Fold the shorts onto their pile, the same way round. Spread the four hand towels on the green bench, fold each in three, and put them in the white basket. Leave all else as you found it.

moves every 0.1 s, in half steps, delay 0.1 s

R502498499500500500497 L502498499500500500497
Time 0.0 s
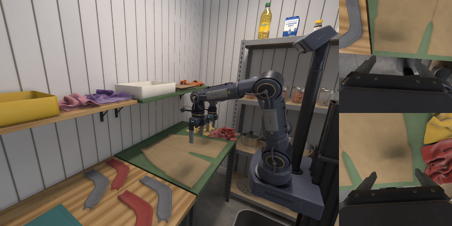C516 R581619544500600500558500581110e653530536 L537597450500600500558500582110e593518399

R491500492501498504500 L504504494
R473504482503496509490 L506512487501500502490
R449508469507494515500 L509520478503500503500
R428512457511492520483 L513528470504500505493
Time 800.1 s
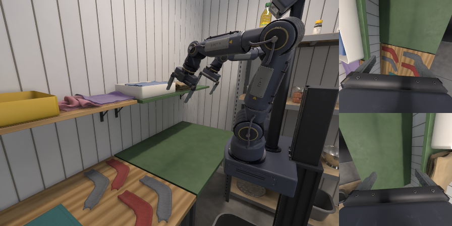C516 R555537515463589526427455551110e654480510 L508537448463589526573546449110e580480373

done
